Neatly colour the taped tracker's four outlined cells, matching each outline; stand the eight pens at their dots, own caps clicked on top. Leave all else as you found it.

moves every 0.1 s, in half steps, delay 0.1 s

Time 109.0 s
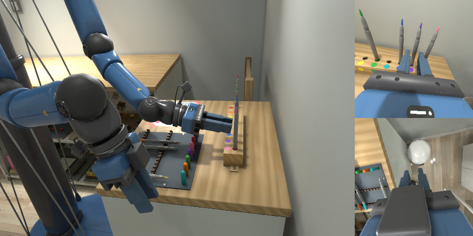C529 R479592339533594493478500402024e395552387 L530593407595522479478500402022e427547475

L447496510508500533500
L448500508508500535500
L450504507510500535500
L450508507510500537500
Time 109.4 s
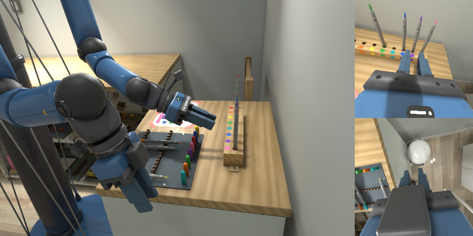C529 R479592339533594493478500402024e395552387 L517592409587545480478500402022e419551483

L452508505508500537500
L452508505508500535500
L450506505508500535500
L450506505508500535500
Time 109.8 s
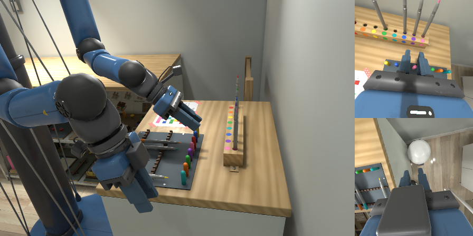C529 R479592339533594493478500402024e395552387 L507594410571568484478500402022e417551484

L450506505508500535500
L450506507508500537500
L450504507508498537500
L450502507508498535500
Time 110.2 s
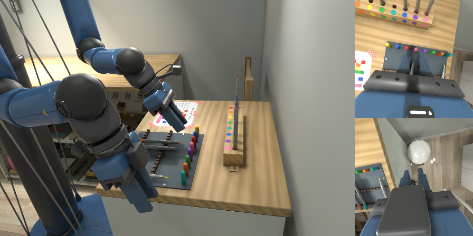C529 R479592339533594493478500402024e395552387 L495595412550586488477500403022e418551483

L450506505508500535500
L450510505508500535500
L454516506510500537500
L459524507510500537500
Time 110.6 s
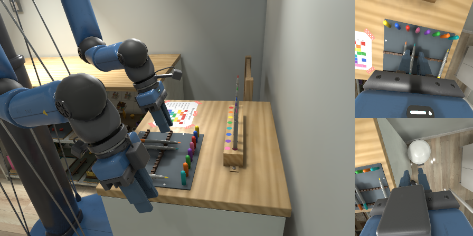C529 R479592339533594493478500402024e395552387 L484596413525597494478500403022e421550480

L464526506508500533500
L470528505507500531500
L480524502506500527500
L486518503504498520500
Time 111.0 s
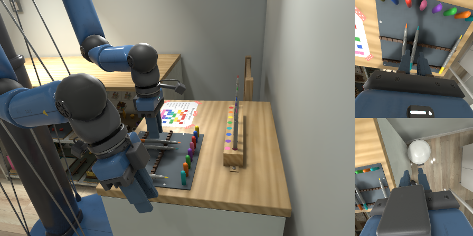C529 R479592339533594493478500402024e395552387 L476602414500600500477500403022e425548476

L492512502503498512500
L496506501501500506500
L500502500
hold
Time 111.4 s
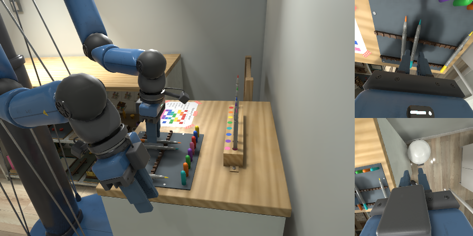C529 R479592339533594493478500402024e395552387 L474605414489599503478500402022e428546474

hold
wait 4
L498500500500500502500
hold
L500498500500500500500
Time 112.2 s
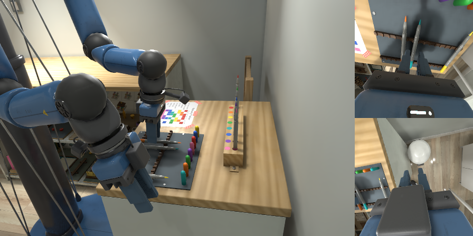C529 R479592339533594493478500402024e395552387 L474605414488599503478500402022e428546474

hold
L500506500
L500520500
L500532500
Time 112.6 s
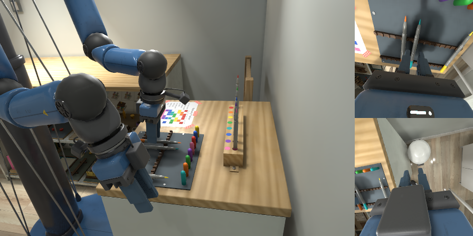C529 R479592339533594493478500402024e395552387 L474606414488599503478500402022e429546474

L500542500
L500538500
L500522500
L500510500
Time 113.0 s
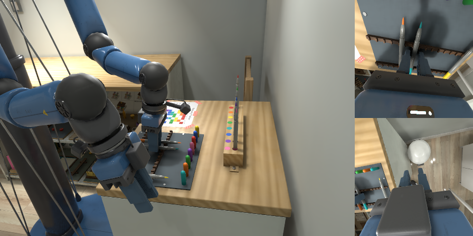C529 R479592339533594493478500402024e395552387 L474613414488599503478500402022e429546473

hold
hold
L498498500500500500478
hold
L500500500
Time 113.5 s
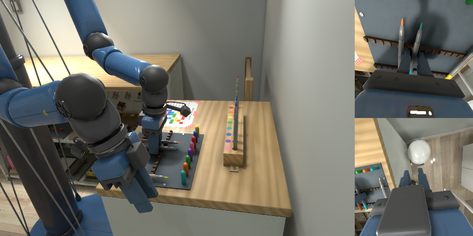C529 R479592339533594493478500402024e395552387 L474615414488599503478500402022e429546473

hold
hold
hold
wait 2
L500488500500500498500
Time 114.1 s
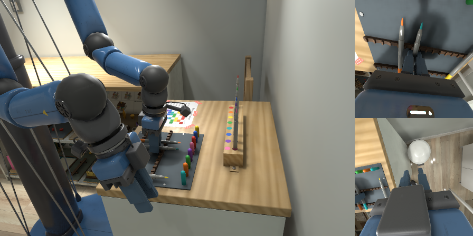C529 R479592339533594493478500402024e395552387 L474615414488599503478500402010e429546473

L500474500499500494500
L504448501496500484500
L510424500496498472500
L517414502494498466500
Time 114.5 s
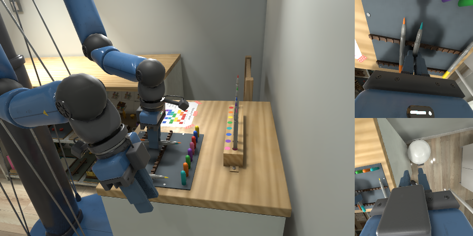C529 R479593339533594493478500402024e395552387 L474609414494600501478500402010e426547475

L528416508494498464500
L548426514494498462500
L564440518496498462500
L573456522496498462500
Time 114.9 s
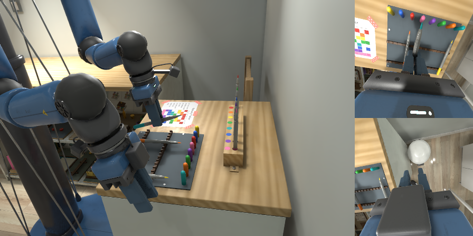C529 R479592339533594493478500402024e395552387 L481591416521598497480501402010e421550480

L575472524494498462500
L575484524494498462500
L574490526493498461500
L573492524493498461500
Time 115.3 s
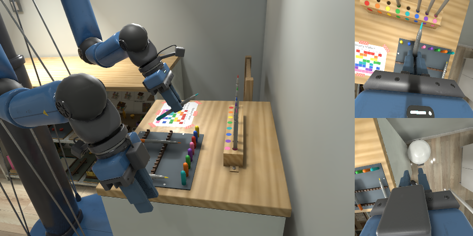C529 R479592339533594493478500402024e395552387 L497584421548588493482502402010e419551485

L575494522494498462500
L573494514494498462500
L572494508494498462500
L570494503493498461500
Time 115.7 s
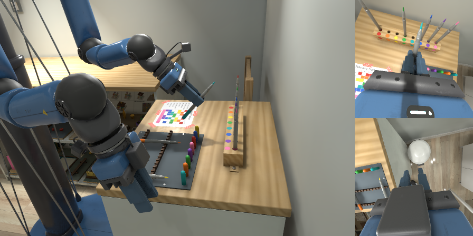C529 R479592339533594493478500402024e395552387 L513582426571570490484502401010e417552489

L567492495493498461500
L559492491494498462500
L555492490494498462500
L549496489494498462500
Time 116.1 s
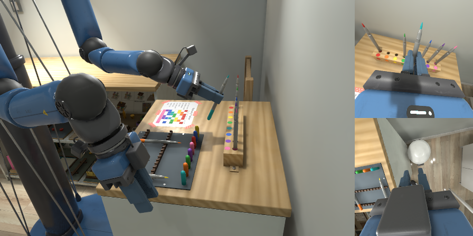C529 R479592339533594493478500402024e395552387 L528581425588546489487502401010e419551488

L541500491492498465500
L533508491493500471500
L523514493497500476500
L514514497498500482500
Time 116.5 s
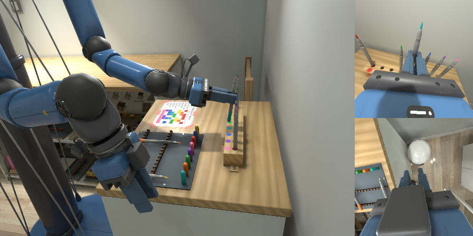C529 R479592339533594493478500402024e395552387 L538581423597522489488501401010e424550483

L508512498497500488500
L504508499
L500504500500500498500
hold
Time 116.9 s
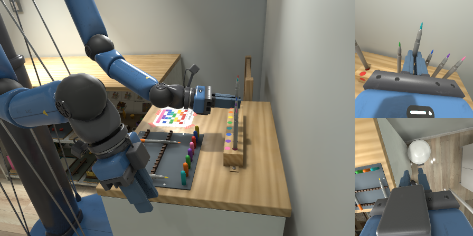C529 R479592339533594493478500402024e395552387 L540584423599512488488500401010e427548481

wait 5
L500498500
hold
hold
hold
L500504500
L500508500
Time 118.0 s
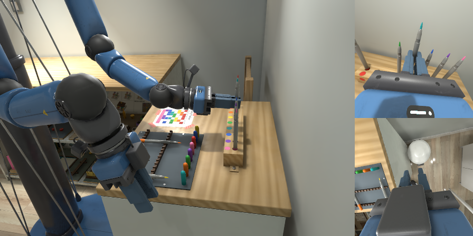C529 R479592339533594493478500402024e395552387 L540584423599512488488500401010e427548481

L500514500
L500518500
L498516500
L498510500
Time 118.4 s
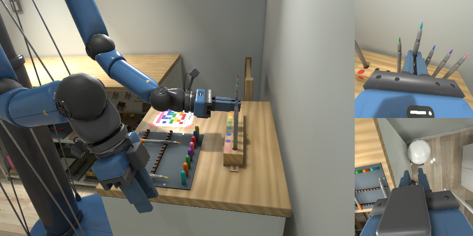C529 R479592339533594493478500402024e395552387 L540587423599512488488500401010e428548479

hold
hold
hold
L500508502
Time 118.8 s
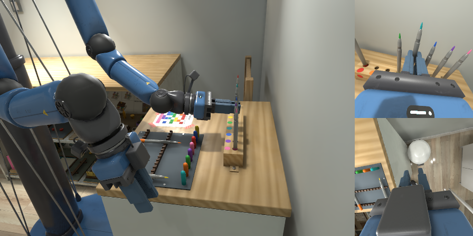C529 R479592339533594493478500402024e395552387 L540588423599512488488500401010e429548479

L500518500
L500524500
L500526500
L500522500
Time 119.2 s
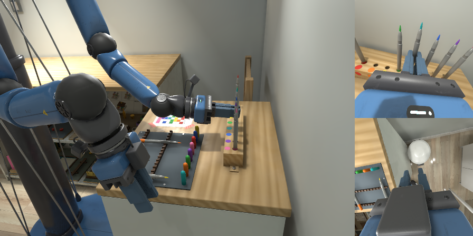C529 R479592339533594493478500402024e395552387 L540592423599512488488500401010e430547478

L500512500500500500512
hold
hold
hold
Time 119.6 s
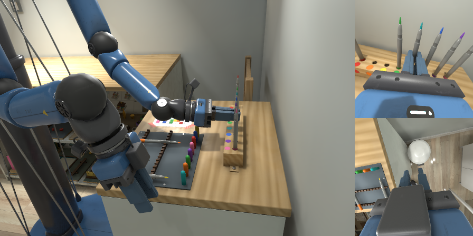C529 R479592339533594493478500402024e395552387 L540595423599512488488500401014e432546476

hold
hold
hold
hold
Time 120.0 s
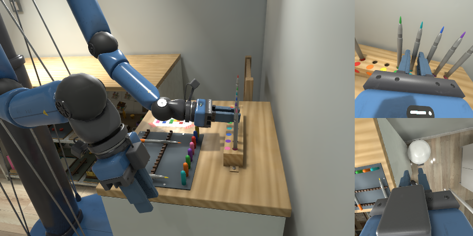C529 R479592339533594493478500402024e395552387 L540595423599512488488500401022e432546476

L492498502
L482496502501500504500
L464492506503500514500
L448488508503500524500
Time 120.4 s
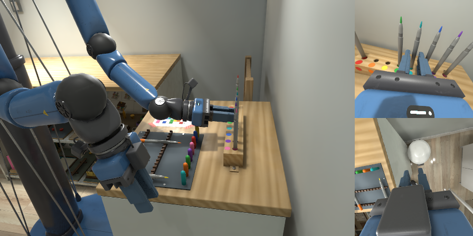C529 R479592339533594493478500402024e395552387 L537594423598515489488501401022e430547478

L440490505505502532500
L439492502506502536500
L441496491506502536500
L442502478506502536500
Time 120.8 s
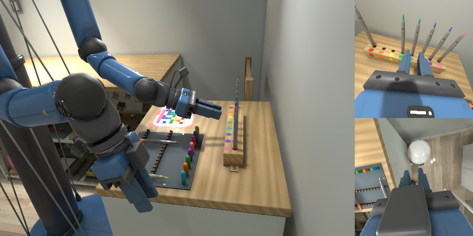C529 R479592339533594493478500402024e395552387 L524592424592538489487501401022e418552487

L443506466506502538500
L441508456506502538500
L440508452508502535500
L438508451508502535500
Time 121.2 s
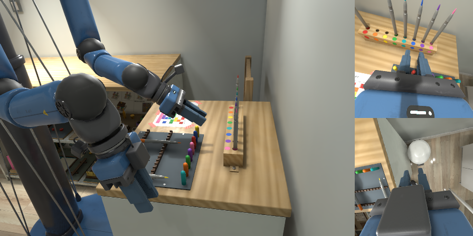C529 R479592339533594493478500402024e395552387 L511594416578562490485502401022e417552486

L438506451506502538500
L438504451506502538500
L438506451506502536500
L438506453506502536500
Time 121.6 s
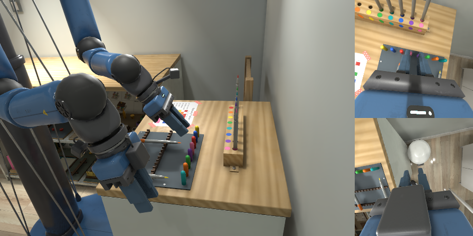C529 R479592339533594493478500402024e395552387 L497595405558581492483503402022e420549478

L438504453506502538500
L438504453506500538500
L438506453506500536500
L438510454506502536500
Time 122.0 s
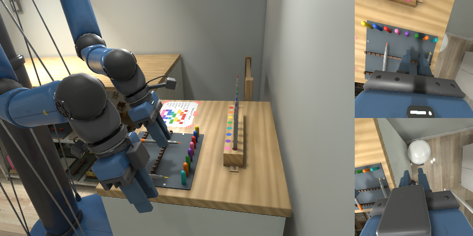C529 R479592339533594493478500402024e395552387 L483596394533594496481502402022e424545468

L444518459506502536500
L451524466506502536500
L459526474506502534500
L469526480505502532500
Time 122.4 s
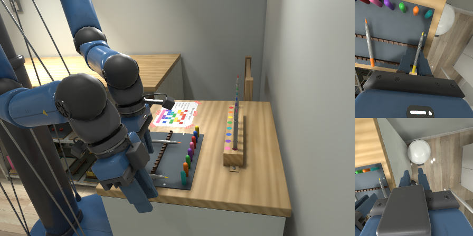C529 R479592339533594493478500402024e395552387 L472600386510600500479502402022e429539457

L481522488503500524500
L488514492502500518500
L491508498500500510500
L496504501499500504500
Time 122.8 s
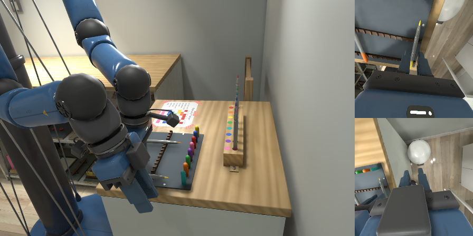C529 R479592339533594493478500402024e395552387 L467605383490599503478501402022e434532450

hold
hold
hold
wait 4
L500512500
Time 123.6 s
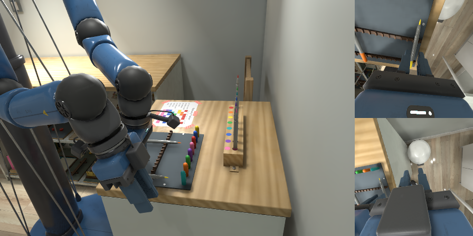C529 R479592339533594493478500402024e395552387 L467605383489599503478500402022e434532450

L500526500500500502500
L500538500
L502542498
L500530500
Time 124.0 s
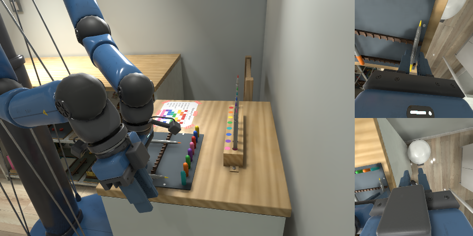C529 R479592339533594493478500402024e395552387 L467611383488599503478500402022e436530448

L500514500
L500506500
hold
hold
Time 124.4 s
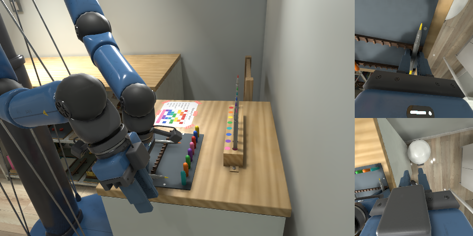C529 R479592339533594493478500402024e395552387 L467615383488599503478500402022e437527446

L500500500500500500478
hold
hold
hold
hold
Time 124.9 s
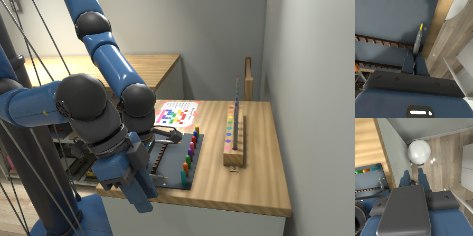C529 R479592339533594493478500402024e395552387 L467615383488599503478500402010e437527445

hold
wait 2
L500488500500500498500
L500474500499500496500
L504454501499500486500
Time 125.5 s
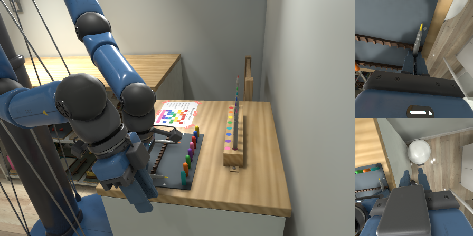C529 R479592339533594493478500402024e395552387 L467614383488599503478500402010e436528446

L507436503499498476500
L515424513497496470500
L529418528496496466500
L544424548496496466500
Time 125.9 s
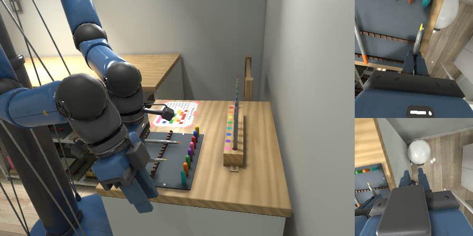C529 R479592339533594493478500402024e395552387 L469601384505600501480502402010e430537454

L558440567496496466500
L570456581497498468500
L573468586497498470500
L575478588498496472500
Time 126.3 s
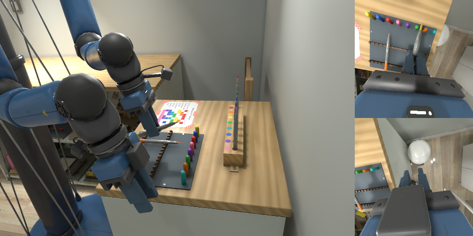C529 R479592339533594493478501402024e395552387 L481587397529596498483503402010e424545467

L575488588498496472500
L573494588497496470500
L573496588497496470500
L575494588497498470500
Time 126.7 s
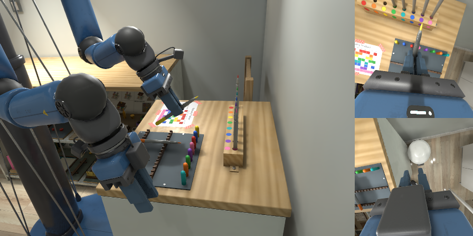C529 R479592339533594493478500402024e395552387 L497584417549587497486504401010e421550481

L575494588497498468500
L578494581496496466500
L581494570496496464500
L581494549497496462500
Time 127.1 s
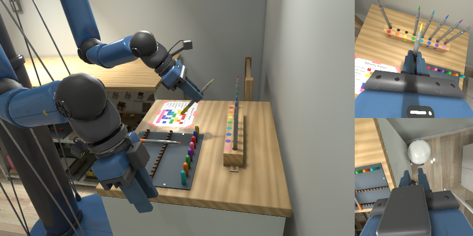C529 R479592339533594493478500402024e395552387 L514583436568573496490504401010e416553492

L576494526497494460500
L569492507496494462500
L560492495496496462500
L553494490496498462500
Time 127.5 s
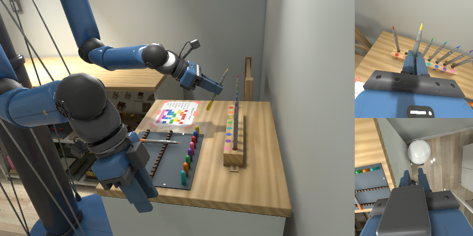C529 R479592339533594493478500402024e395552387 L531581443586551497495504400010e416553493

L547496489496498462500
L537502490494496466500
L527512492496498472500
L519516494497498478500
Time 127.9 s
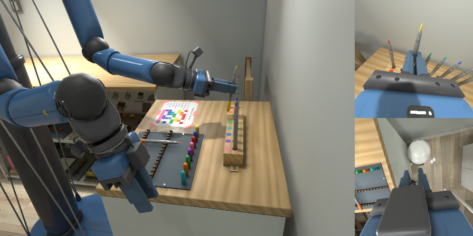C529 R479592339533594493478500402024e395552387 L541581441597525499498502400010e421551489

L512514497499500486500
L505508497498500492500
L502504500
L500500500
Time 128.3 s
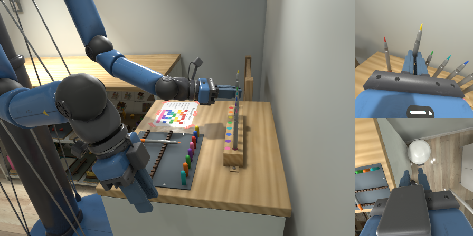C529 R479592339533594493478500402024e395552387 L544584440599513499499500400010e425550486

hold
hold
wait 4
L500504502502500498500
L500508502
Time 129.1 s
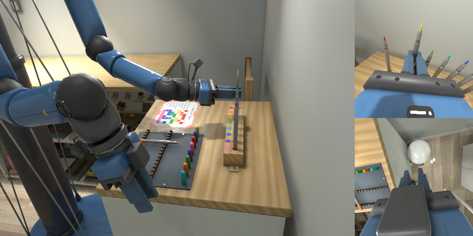C529 R479592339533594493478500402024e395552387 L544584440599513499499500400010e425550486

L500512500
L498516500
L498514500
L500510500
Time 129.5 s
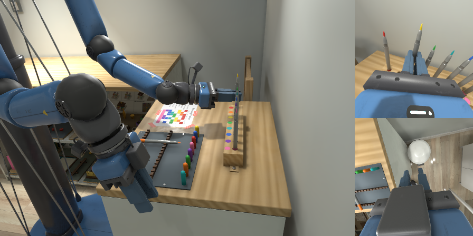C529 R479592339533594493478500402024e395552387 L544587441599512499499501400010e426550486

hold
hold
hold
L498508500
L498516500
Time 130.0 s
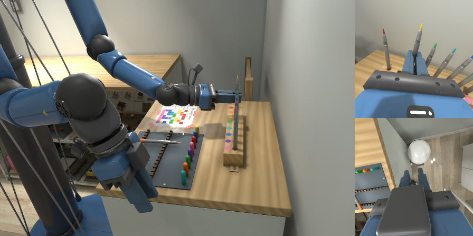C529 R479592339533594493478500402024e395552387 L544588440599512499499501400010e427550485

L500524500
L500528500
L500520500
L500512500500500500512
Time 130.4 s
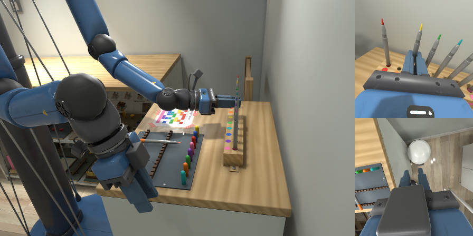C529 R479592339533594493478500402024e395552387 L544593441599512499499501400010e429549483

hold
hold
hold
hold
